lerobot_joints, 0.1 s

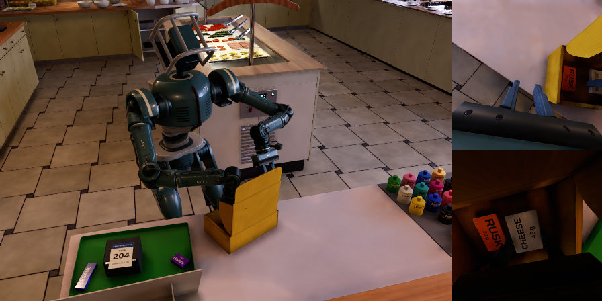R joints 60 21 -67 77 60 -95 50, 515 -105 820, 0 -1 -100, 1 -100 1, 56. L joints 51 45 -66 121 39 -83 67, 465 147 880, 50 -8 -86, -4 -100 7, 30. Torso joints 386. Base. Camera 1406 -795 1790, -69 52 -50, 61 79 -2
{"right_j1.pos": 59.6, "right_j2.pos": 20.5, "right_j3.pos": -66.9, "right_j4.pos": 77.4, "right_j5.pos": 59.5, "right_j6.pos": -94.7, "right_j7.pos": 49.7, "right_grip.pos": 50, "left_j1.pos": 50.9, "left_j2.pos": 44.8, "left_j3.pos": -65.7, "left_j4.pos": 121.4, "left_j5.pos": 38.6, "left_j6.pos": -83.3, "left_j7.pos": 67.0, "left_grip.pos": 27, "t1.pos": 385.9, "forward.pos": 0.0, "left.pos": 0.0, "turn_left.pos": 0.0}

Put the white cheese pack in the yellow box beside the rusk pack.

{"right_j1.pos": 57.0, "right_j2.pos": 20.1, "right_j3.pos": -67.8, "right_j4.pos": 74.9, "right_j5.pos": 57.5, "right_j6.pos": -90.8, "right_j7.pos": 48.3, "right_grip.pos": 48, "left_j1.pos": 50.9, "left_j2.pos": 44.8, "left_j3.pos": -65.7, "left_j4.pos": 121.4, "left_j5.pos": 38.6, "left_j6.pos": -83.2, "left_j7.pos": 67.0, "left_grip.pos": 27, "t1.pos": 386.0, "forward.pos": 0.1, "left.pos": 0.0, "turn_left.pos": 0.0}
